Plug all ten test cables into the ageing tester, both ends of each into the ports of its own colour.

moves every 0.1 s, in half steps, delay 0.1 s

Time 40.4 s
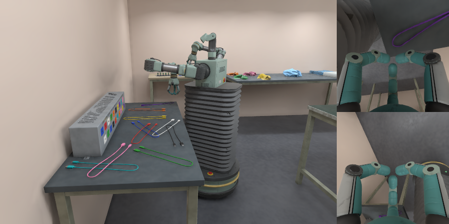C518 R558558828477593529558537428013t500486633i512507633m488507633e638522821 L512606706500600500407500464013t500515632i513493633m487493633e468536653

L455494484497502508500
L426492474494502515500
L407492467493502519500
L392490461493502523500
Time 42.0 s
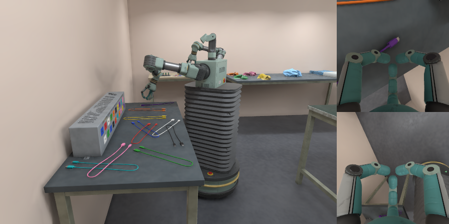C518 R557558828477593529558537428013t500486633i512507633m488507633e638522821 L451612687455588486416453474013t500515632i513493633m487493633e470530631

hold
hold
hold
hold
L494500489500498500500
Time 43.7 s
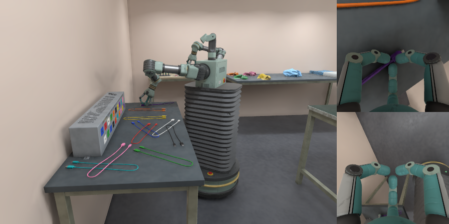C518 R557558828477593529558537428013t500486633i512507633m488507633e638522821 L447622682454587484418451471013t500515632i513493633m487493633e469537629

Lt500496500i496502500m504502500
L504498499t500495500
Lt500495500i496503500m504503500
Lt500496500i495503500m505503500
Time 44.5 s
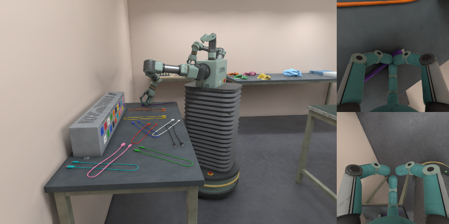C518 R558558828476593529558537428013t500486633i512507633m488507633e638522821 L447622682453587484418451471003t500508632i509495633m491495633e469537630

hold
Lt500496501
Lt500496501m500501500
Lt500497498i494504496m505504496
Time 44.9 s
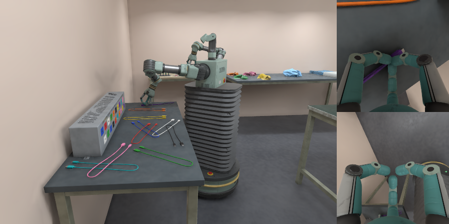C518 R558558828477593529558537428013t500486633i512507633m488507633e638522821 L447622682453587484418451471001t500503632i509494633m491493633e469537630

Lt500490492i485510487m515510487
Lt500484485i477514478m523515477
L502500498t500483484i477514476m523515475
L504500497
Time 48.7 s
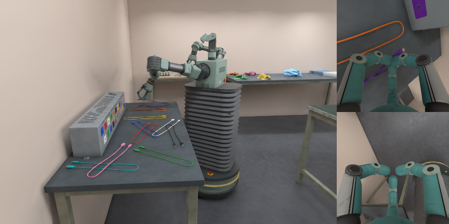C518 R558558828476593529558537428013t500486633i512507633m488507633e638522821 L443605660448585490416447484000t500503631i508495632m493495632e480531601

L433530426497516506500e538562436
L425532458499512504500e513534478
L431528479
L443516494500502502500
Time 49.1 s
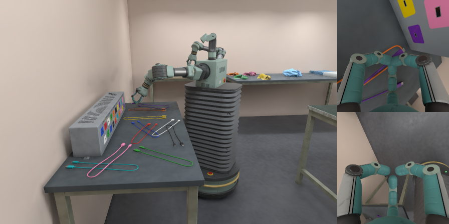C518 R557557828477593529558537428013t500486633i512507633m488507633e638522821 L433610646445584493417445493000t500503631i508495632m493495632e488543586

L457506498
hold
L490496499500500502500
hold
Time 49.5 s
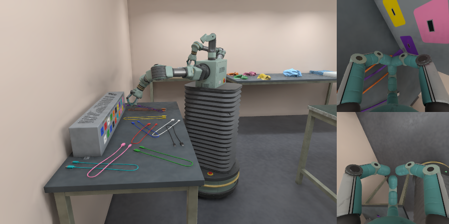C518 R557558828477593529558537428013t500486633i512507633m488507633e638522821 L424613645445583494417445493000t500503631i508495632m493495632e486543588

hold
L502498500
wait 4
R502498500 L502498500
hold
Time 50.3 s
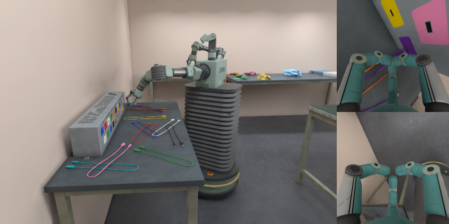C518 R557558828477593529558537428013t500486633i512507633m488507633e638522821 L424613646444583494417444493000t500503631i508495632m493495632e486543588

hold
L500496500
L496496499
L494496499
L492496499
L494496499
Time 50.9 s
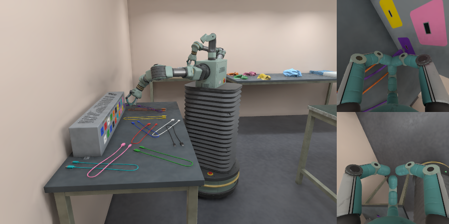C518 R557558828477593529558537428013t500486633i512507633m488507633e638522821 L423613646444583494417444494000t500503631i508495632m493495632e486543589

L494496499
L494498499
L494502503
L496506503
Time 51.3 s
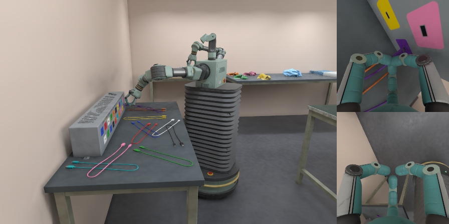C518 R557558828477593529558537428013t500486633i512507633m488507633e638522821 L421613646444583494417444493000t500503631i508495632m493495632e486543589

L497506505
L496502503
L494498501
L494496497
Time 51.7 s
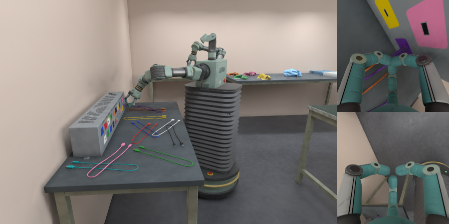C518 R557558828477593529558537428013t500486633i512507633m488507633e638522821 L421614646444583494417444494000t500502631i507495632m493495632e485543590

L491494495
L491492495
L489490493t500483485
L487490496
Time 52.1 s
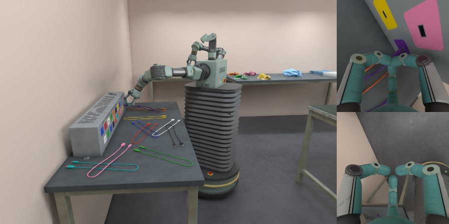C518 R558558828476593529558537428013t500486633i512507633m488507633e638522821 L420613646445583494417444494000t500502631i508494632m493494632e485543590

L485494496
L487496496
hold
hold
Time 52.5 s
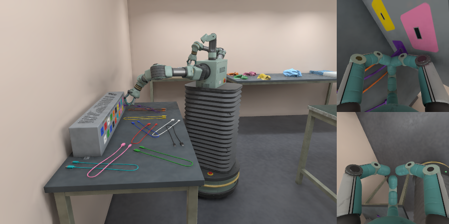C518 R558558828476593529558537428013t500486633i512507633m488507633e638522821 L419612646445583494417445494000t500501631i507494632m493494632e485543591

hold
L487498496501500506500
L485498496499500510500
L481498497500500514500
L479500495500500514500i477515476m523516475
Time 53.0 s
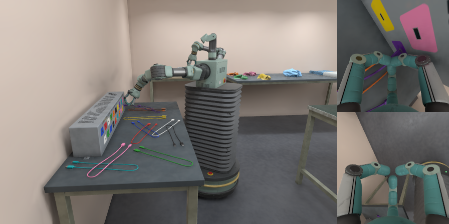C518 R558558828476593529558537428013t500486633i512507633m488507633e638522821 L419612646442581494419442494000t500501632i507494632m493494632e485543590

L477496495500500512500
L473494494
L471496494
L473500498
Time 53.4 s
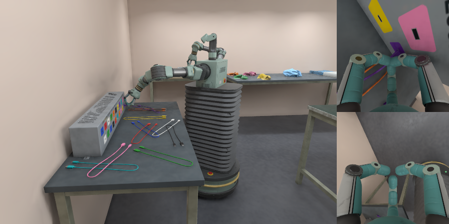C518 R558558828476593529558537428013t500486633i512507633m488507633e638522821 L418612646439579494421438494000t500500631i507493632m493492632e485544590

L481502497
L490500497m523518476
L497500496
L504500497
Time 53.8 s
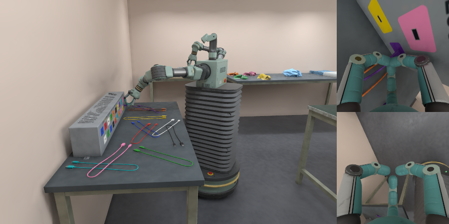C518 R558558828476593529558537428013t500486633i512507633m488507633e638522821 L418612646438578494422438494000t500500631i508492631m493492632e485544590

hold
L502498498
hold
hold
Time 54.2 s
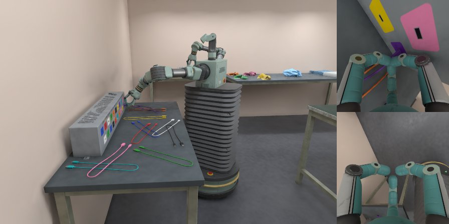C518 R557558828477593529558537428013t500486633i512507633m488507633e638522821 L419613646438578494422438494000t500501631i507493632m493493632e485544590

hold
L502498500
L506500499t500491490i483512484m517513483
L510500501t500505498i496505495m504505495
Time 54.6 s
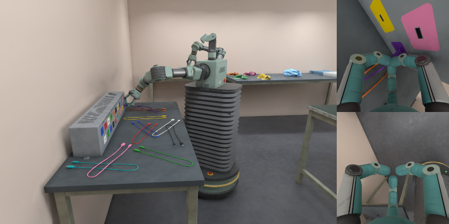C518 R557558828477593529558537428013t500486633i512507633m488507633e638522821 L419613646438578494422437494000t500501632i507494632m493494632e485544589

L512500500t500514501i506498500m493498500
L514498500t500515502i508496501m492496501
L516494500t500511502i508494502m491495502
L518488500i504497501m496497501
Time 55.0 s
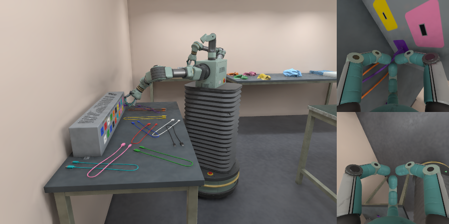C518 R557558828477593529558537428013t500486633i512507633m488507633e638523821 L421613646438578494422437494016t500516633i514492632m486492632e486545589

L518478500t500501500m499499500e502488500
L518464500
L518446501
L525426509500504498500
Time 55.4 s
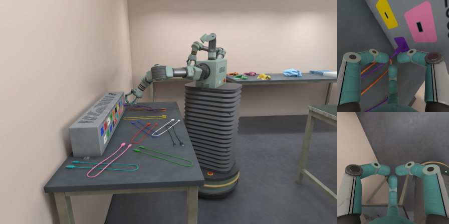C518 R557558828477593529558537428013t500486633i512507633m488507633e638522821 L424608646437578494422437494019t500517633i515491632m485491633e487543587

L533412522501508496500t500497500i498502500m502502500
L545414546501516492500t500495497i494504496m506504496
L550428572500524488500t500498500i498501500m502501500
L554452596500528486500t500495497i493504496m507504496e472456546
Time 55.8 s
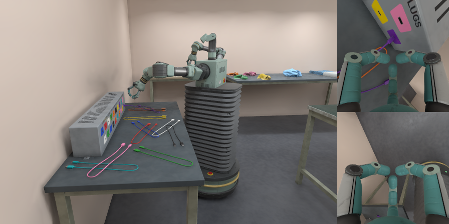C518 R557558828477593529558537428013t500486633i512507633m488507633e638522821 L429596651439580498420439498012t500514632i512493631m488493631e489540586

L551474606500530484500t500501501i501499502m499499502e462458564
L550500610500530484500e458466573
L545522605498530484500e456480577
L539554590498530484500t500501501m498499501
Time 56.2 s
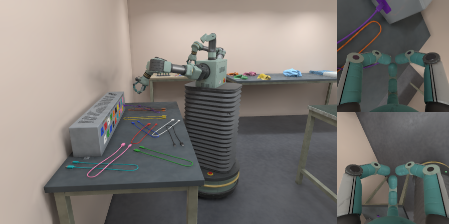C518 R557558828477593529558537428013t500486633i512507633m488507633e638522821 L438592669447585507416447513011t500514632i511493632m489493632e483533595

L530578569498530484500
L520590540498530484500
L511588519498528486500
L503574504499522490500
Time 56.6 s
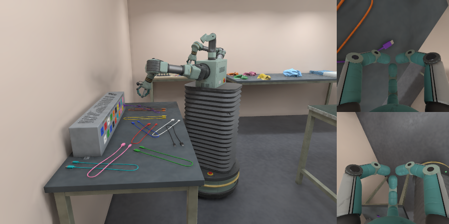C518 R557558828477593529558537428013t500486633i512507633m488507633e638522821 L443606681458590514415455529013t500515633i512493632m488493633e477535604

L502560500499514492500
L502536498499508496500
hold
hold
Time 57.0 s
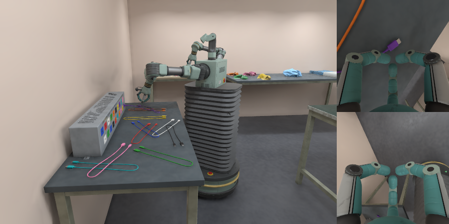C518 R557558828477593529558537428013t500486633i512507633m488507633e638522821 L443616681463591516416459537013t500515633i512493632m488493633e476540605

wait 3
L500498498
hold
L500496498
hold
hold
L493508495503500510500
L487520492508498517500
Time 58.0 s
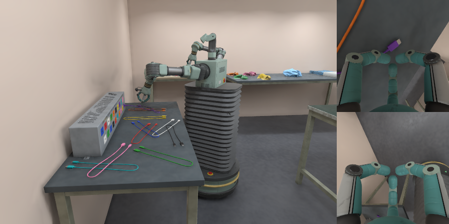C518 R557558828477593529558537428013t500486633i512507633m488507633e638522821 L443616681463591516416459537013t500515633i512493632m488493633e476541605

L486534490509498521500e503526490
L489536491509498521500
L495532495
L499524496t500496500i497502500m504502500
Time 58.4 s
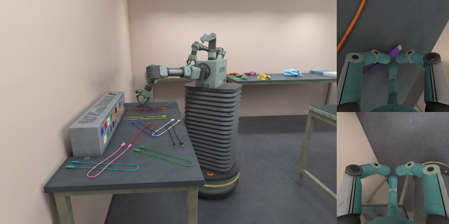C518 R557558828477593529558537428013t500486633i512507633m488507633e638522821 L440620680453586520421449534013t500515633i512493632m488493633e477544603

L502514500t500495500i496502500
L504510497t500495500i496503500m504503500
Lt500495500i496503500m504503500
L504504497t500495500i496502500m504502500
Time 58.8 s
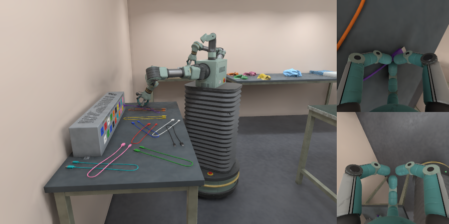C518 R558558828477593529558537428013t500486633i512507633m488507633e638522821 L440624680451584521422446533004t500510633i509496632m491496633e477547603

L504506497500500500500t500501500i495502500m505502500
Lt500501500i495502500m505503500
Li494503499m505503499
Li498500499m506503499
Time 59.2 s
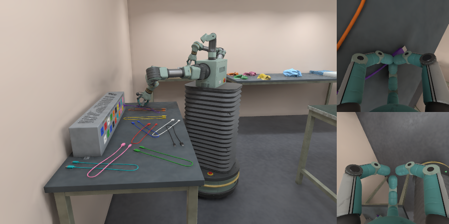C518 R558558828476593529558537428013t500486633i512507633m488507633e638522821 L440624680450584521423446533001t500510633i507497634m493497634e477547603

Lt500496498i493502495m507503495
L500504498t500495497
L500502498i492502494
L500498498i491502494m508502494
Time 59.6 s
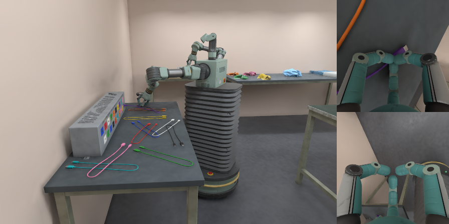C518 R558558828477593529558537428013t500486633i512507633m488507633e638522821 L441624680451584521422446533000t500510632i508499634m494499634e477547603

L500496498t500495497i490502494m509503494
L500494498i490503493m509503493
L500492498t500494497i489503493m510504493
L502492498t500494496i488504492m511504492
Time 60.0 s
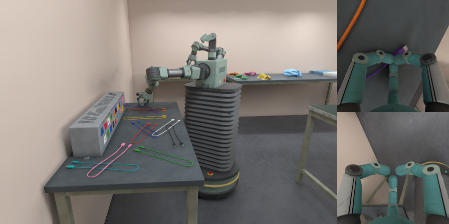C518 R557558828477593529558537428013t500486633i512507633m488507633e638522821 L441624680451585521422447533000t500509632i507499634m494499634e477547602

L502490498i488504491m512505491
L502488500t500493495i487505490m512505490
L502480500i486505490m513506490
L502474500t500492494i485506489m514506489
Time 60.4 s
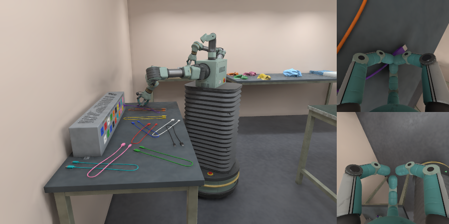C518 R557558828477593529558537428013t500486633i512507633m488507633e638522821 L440622679451584521422446533000t500509632i507499634m494498634e477546602

L502468498i485506488m514506488
L502464498t500491494i484506488m515507488
L502466500t500491493i484507487m516507487
L502474500t500490493i483507486m517507486
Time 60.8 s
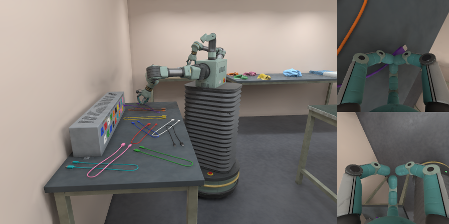C518 R557558828477593529558537428013t500486633i512507633m488507633e638522821 L440618679451584521422446533000t500509632i507499634m494499634e478545601

Lt500490492i482507485m517508485
Lt500489492i482508485m518508485
L502496498t500489491i481508484m518509484
Lt500488491i481508483m519509483
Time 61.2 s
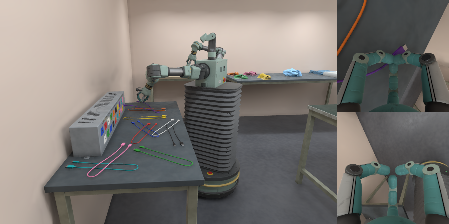C518 R557558828477593529558537428013t500486633i512507633m488507633e638522821 L441615680451584521422446533000t500508632i507499633m494499634e478543601

Lt500488490i480509482m520509482
Lt500487490i479509482
L502486500500498500500i479509481m521510481
L502464500500494500500t500486489i478509480m521510480e500476502
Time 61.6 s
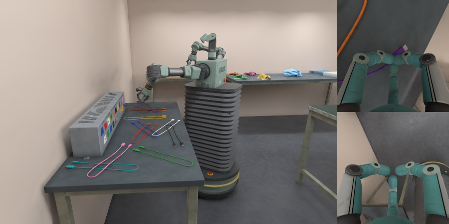C518 R557558828477593529558537428013t500486633i512507633m488507633e638522821 L441615679451584521422446533000t500508632i507499633m494499634e478543601

L503434490500490502500t500486488i478510479m522510479
L504410473500488502500t500485488i477510479m523511478
L508408444500486502500i477510478
L514424411500484500500t500484487i476511477m524511477
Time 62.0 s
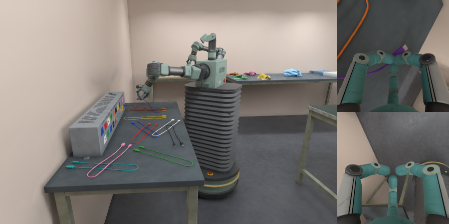C518 R557558828477593529558537428013t500486633i512507633m488507633e638523821 L441604677449584518421446529000t500508632i507499633m494499634e481538597

L516452385500484500500t500484486i476511476m524512475
L518476368498484500500i475511475m525512475
L519492364498484500500t500483485m525512474
L519498362498482502500i474512474m526512473
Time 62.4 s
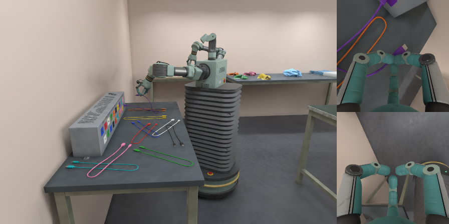C518 R557558828476593529558537428013t500486633i512507633m488507633e638523821 L443596658447584513419446521000t500508633i507499633m494499633e494543580

L521498364498482502500i474512473
L519498364498482502500t500482484i473512472m527513472
L519498364498484500500
L518498364498484500500e604576447
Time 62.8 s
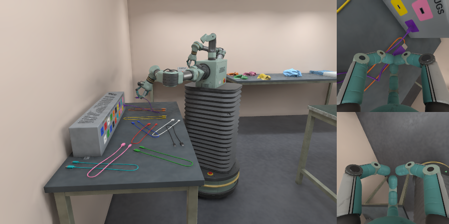C518 R557558828477593529558537428013t500486633i512507633m488507633e638523821 L446596637446584508418445514000t500508633i507499633m494499633e507552568

L512498365498484500500e595568461
L502500367498484500500e583558472
L474504384498482500500e548534485
L440506415498482500500e500504500
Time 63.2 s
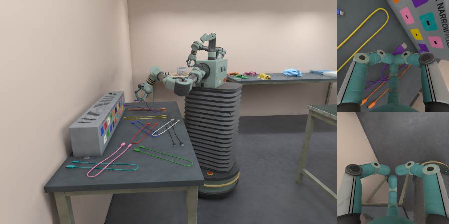C518 R557558828477593529558537428013t500486633i512507633m488507633e638522821 L447597611445584502417445506000t500508633i507499633m494499633e527566560

L416504449498486502500
L412502476498490502500
L426502490
L447498495
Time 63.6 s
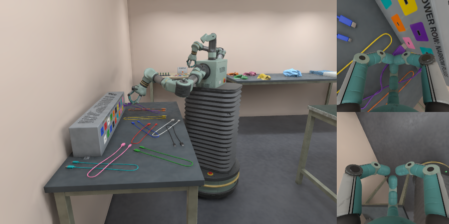C518 R557558828477593529558537428013t500486633i512507633m488507633e638522821 L434598602445583497417445500000t500508633i507499633m494499633e520562562

L467496496
L486496498
hold
hold
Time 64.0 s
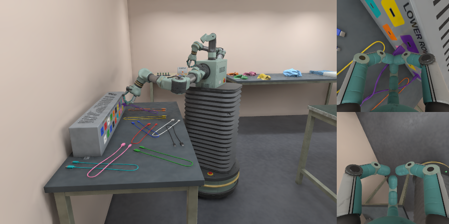C518 R557558828477593529558537428013t500486633i512507633m488507633e638522821 L428598601445583497417445499000t500508633i507499633m494499633e517560563

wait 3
L502496502
hold
hold
L501496504496504499500
L497496505494506499500
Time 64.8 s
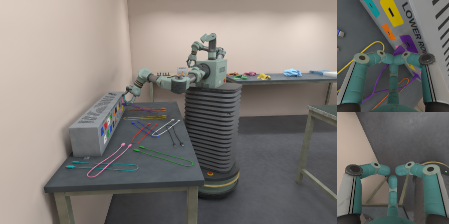C518 R557558828477593529558537428013t500486633i512507633m488507633e638522821 L428598602445583497417445500000t500508633i507499633m494499633e517560563

L495496505490510499500
L493496505490510499500
L495498505
L495502505
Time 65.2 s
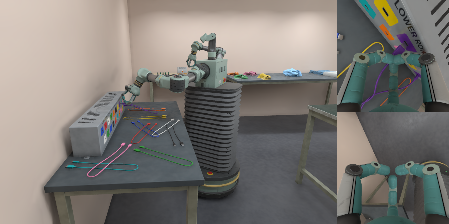C518 R557558828477593529558537428013t500486633i512507633m488507633e638522821 L426598603445583495417445507000t500508633i507499633m494499633e515558564

L497504505
L497506505
L496502503
L496500501
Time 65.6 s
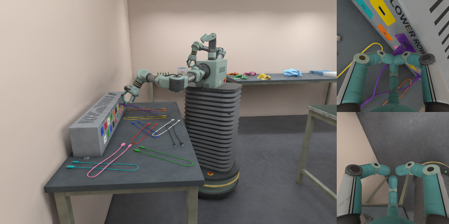C518 R557558828477593529558537428013t500486633i512507633m488507633e638522821 L425599603445583495417445508000t500508633i507499633m494499633e514557565

L495496497
L494494497
L491494495
L489492495
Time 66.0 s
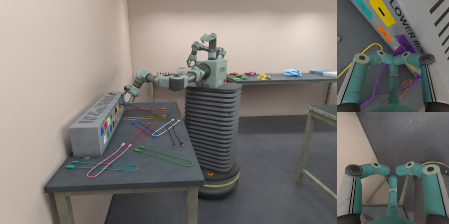C518 R558558828476593529558537428013t500486633i512507633m488507633e638522821 L425599603445584495416446507000t500507632i507499633m494499633e514557565

L483494496499500504500t500484486i475511476m524512475
L477494495499500506500t500487489i478510480m522511480
L473496496499500508500i479510481m521511481
L467496494499500508500i478511480m522512480
